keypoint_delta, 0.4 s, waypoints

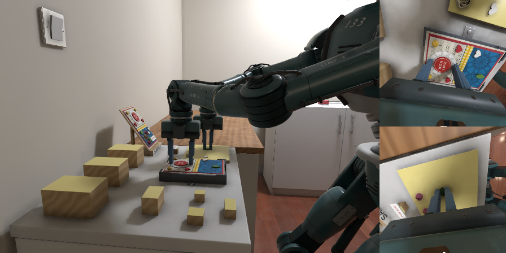R 69 267 946, 0 100 0, 99 0 -13, 12. L -27 247 730, -1 100 0, 99 1 -13, 50. Base. Camera 291, 0 19 98, 100 0 0

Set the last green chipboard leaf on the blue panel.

R485472398505501499496501501 L523447410505500499496501500 B500500500
